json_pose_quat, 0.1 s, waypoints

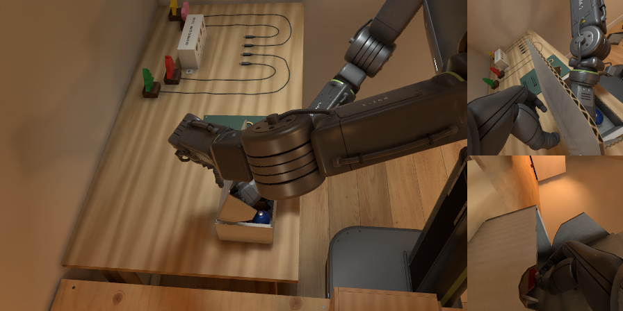R 493 94 63, 61 1 -79, 39 86 31, 0, tips 13 30 104, 14 48 105, 5 37 58, -8 34 52, -18 34 47. L 517 88 187, -12 25 -96, -6 96 26, 25, tips 12 -13 104, 12 -66 105, 5 -37 62, -8 -34 56, -18 -33 50. Base. Camera 344 646 983, 15 -61 -78, -99 -12 -10
{"right": {"position": [0.493, 0.094, 0.063], "rotation": [0.310, 0.245, 0.915, 0.087], "gripper": 0.000, "thumb": [0.013, 0.030, 0.104], "index": [0.014, 0.048, 0.105], "middle": [0.005, 0.037, 0.058], "ring": [-0.008, 0.034, 0.052], "little": [-0.018, 0.034, 0.047]}, "left": {"position": [0.517, 0.088, 0.187], "rotation": [0.056, 0.039, -0.989, -0.130], "gripper": 0.025, "thumb": [0.012, -0.013, 0.104], "index": [0.012, -0.066, 0.105], "middle": [0.005, -0.037, 0.062], "ring": [-0.008, -0.034, 0.056], "little": [-0.018, -0.033, 0.050]}, "base": [0.000, 0.000, 0.000]}

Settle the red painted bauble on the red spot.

{"right": {"position": [0.494, 0.094, 0.062], "rotation": [0.311, 0.246, 0.914, 0.088], "thumb": [0.013, 0.034, 0.103], "index": [0.014, 0.045, 0.104], "ring": [-0.008, 0.034, 0.051]}, "left": {"position": [0.518, 0.088, 0.186], "middle": [0.005, -0.037, 0.063], "ring": [-0.008, -0.034, 0.055], "little": [-0.018, -0.033, 0.048]}}
